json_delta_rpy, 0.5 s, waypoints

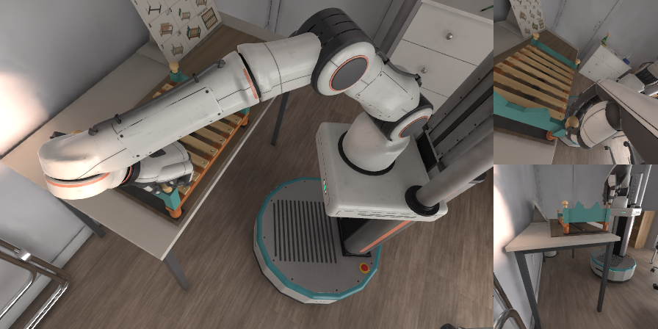R 618 163 989, 1 0 -100, -62 -78 -1, 24, tips 22 43 177, 34 87 178, 9 88 179, -14 58 82, -30 58 74. Base. Camera 460 499 1617, -5 -54 -84, -100 -2 8

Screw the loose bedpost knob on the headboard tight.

{"arm": {"position": {"x": -0.8, "y": 1.1, "z": 0.0}, "rotation": {"roll": 0.6, "pitch": 0.6, "yaw": 12.3}, "grip": 0.23, "thumb": {"thumb_x": -0.3, "thumb_y": -4.7, "thumb_z": 0.2}, "index": {"index_x": 0.4, "index_y": 4.5, "index_z": 0.2}, "middle": {"middle_x": 0.9, "middle_y": 5.1, "middle_z": 0.4}, "ring": {"ring_x": -0.5, "ring_y": -0.3, "ring_z": 1.8}, "little": {"little_x": 0.2, "little_y": -0.3, "little_z": 1.4}}, "base": {"forward": 0.2, "left": 0.2, "turn_left": 0.0}}
